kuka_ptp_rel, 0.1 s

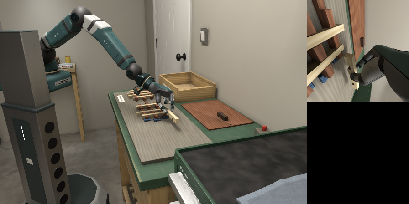R joints 90 52 86 -14 -59, 43 -732 66, -51 -49 -70, 69 -73 1, 1, tips 15 33 124, 16 57 125, 6 40 64. Torso joints 662. Base. Camera -874 -1133 465, 84 43 -34, 45 -89 -4

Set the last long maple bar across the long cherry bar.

GRIP(0.0)
SET_base({forward -9.6, left -0.1, turn_left 0.99})
